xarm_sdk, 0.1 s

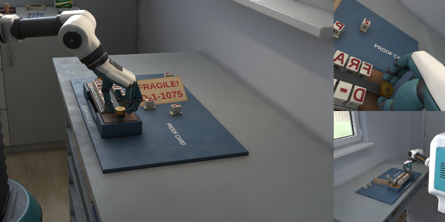R 563 -525 84, 0 0 -100, 100 -6 0, 29, tips 15 25 124, 24 69 125, 6 69 125, -10 41 66, -22 39 59. Base. Camera 473 -1571 548, 18 89 -41, 98 -18 5
arm.set_servo_cartesian([563.1, -525.1, 84.0, 180.0, -0.2, 86.3])
arm.set_gripper_position(259)
arm.move_thumb(15.3, 24.8, 124.4)
arm.move_index(23.8, 68.9, 125.3)
arm.move_middle(6.1, 69.1, 125.4)
arm.move_ring(-9.8, 40.5, 65.8)
arm.move_little(-21.6, 39.3, 59.4)
base.move(0.0, 0.0, 0.0)

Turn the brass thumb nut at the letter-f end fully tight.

arm.set_gripper_position(192)
arm.move_thumb(15.3, 28.8, 124.4)
arm.move_index(23.8, 63.9, 125.3)
arm.move_middle(6.1, 64.1, 125.3)
arm.move_ring(-9.9, 40.8, 65.0)
arm.move_little(-21.1, 39.1, 59.4)
base.move(0.1, 0.0, 0.0)
